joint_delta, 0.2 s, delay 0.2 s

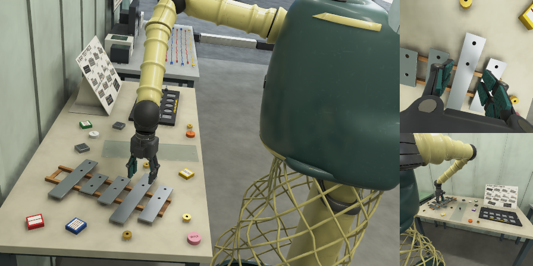R joints 98 2 53 107 -92 -53 18, 539 163 79, 0 0 -100, -100 8 0, 63. Torso joints 842. Base. Camera 232 1157 835, 12 -87 -48, -97 -20 13

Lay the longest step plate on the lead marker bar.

R466490481475471514506500 T502 B500500500
